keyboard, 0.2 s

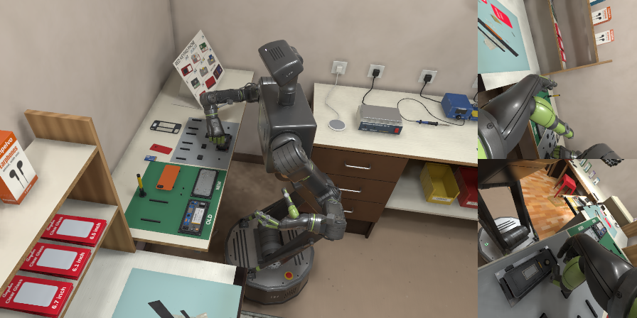R -72 1159 1292, 0 100 1, 35 1 -94, 7, tips 18 31 106, 18 63 108, 6 44 74, -10 40 66, -21 39 59. L 127 926 741, -64 -28 72, 76 -32 56, 96, tips 15 12 123, 21 -106 124, 4 -106 125, -13 -107 122, -28 -104 102. Base. Camera 1193, 1 70 71, 100 -2 0

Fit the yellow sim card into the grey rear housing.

R> a7 r3 s3 x1
